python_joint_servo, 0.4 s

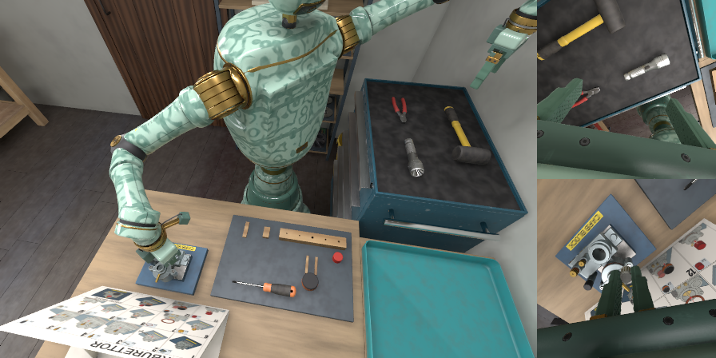R joints -44 45 57 119 111 -128 -64, 184 -555 171, 1 1 -100, 99 17 1, 14. L joints 138 54 -114 87 160 -130 77, 458 361 476, 0 0 -100, 0 -100 0, 110. Torso joints 395. Base. Camera 554 -514 867, -45 39 -80, 66 75 0
right.servo_j([-0.769, 0.788, 0.996, 2.080, 1.933, -2.226, -1.125])
right.gripper.move(0.014)
left.servo_j([2.408, 0.948, -1.993, 1.526, 2.800, -2.261, 1.350])
left.gripper.move(0.110)
torso.move(0.395)
base.move(0.000, 0.000, 0.000)

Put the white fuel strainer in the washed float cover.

right.servo_j([-0.705, 0.727, 1.019, 1.936, 1.855, -2.241, -1.301])
right.gripper.move(0.000)
left.servo_j([2.407, 0.949, -1.992, 1.527, 2.798, -2.260, 1.350])
